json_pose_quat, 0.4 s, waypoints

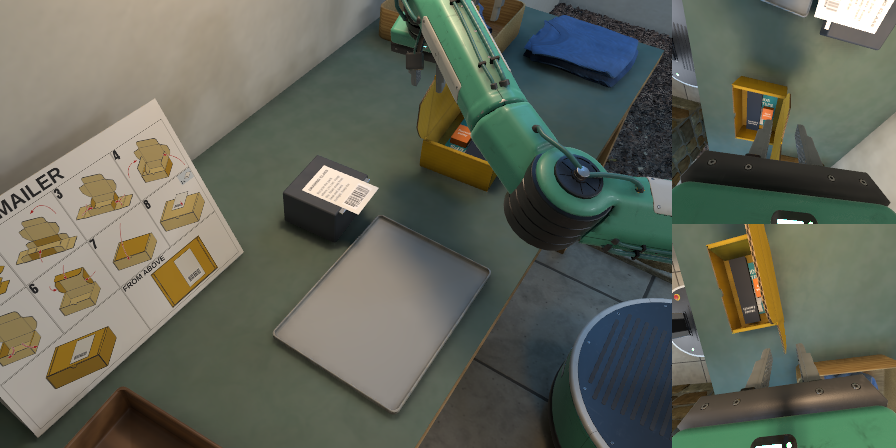R 730 -69 223, -2 17 -99, 100 5 -2, 35. L 703 214 227, 2 -28 -96, 99 12 -1, 34. Base. Camera 335 1044 838, 37 -56 -74, -82 -57 1
{"right": {"position": [0.730, -0.069, 0.223], "rotation": [0.066, -0.688, -0.720, -0.052], "gripper": 0.035}, "left": {"position": [0.703, 0.214, 0.227], "rotation": [0.100, 0.658, 0.740, -0.098], "gripper": 0.034}, "base": [0.000, 0.000, 0.000]}

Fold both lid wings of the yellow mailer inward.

{"right": {"position": [0.729, -0.069, 0.224], "rotation": [0.066, -0.688, -0.721, -0.056]}, "left": {"position": [0.708, 0.213, 0.224], "rotation": [0.102, 0.669, 0.730, -0.096]}}
